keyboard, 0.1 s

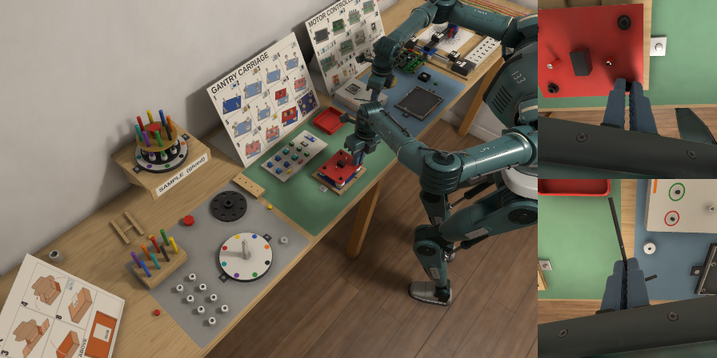R 363 969 1120, 0 100 -1, 49 0 87, 3. L 288 1034 899, -2 100 0, 86 2 51, 7. Base. Camera 1946, 0 78 62, 100 0 0

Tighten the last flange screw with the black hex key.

R> x3 L> q12 z10
